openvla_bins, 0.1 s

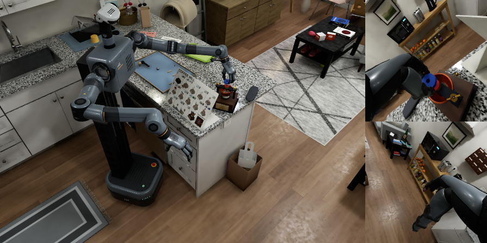R -18 148 1388, 2 70 72, 97 17 -20, 96, tips 16 -13 122, 29 106 123, 6 107 124, -18 107 121. L 326 -298 2055, 2 71 71, -60 -56 57, 37, tips 18 -18 123, 26 -71 125, 6 -70 125, -14 -43 57. Base. Camera 1494, -2 -70 -71

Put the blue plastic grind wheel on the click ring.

128 128 128 128 128 128 255 128 128 128 128 128 128 128 128 128 128 128 128 128 129 129 128 128 128 58 128 128 128 128 128 128 128 128 128 128 128 128 128 128 128
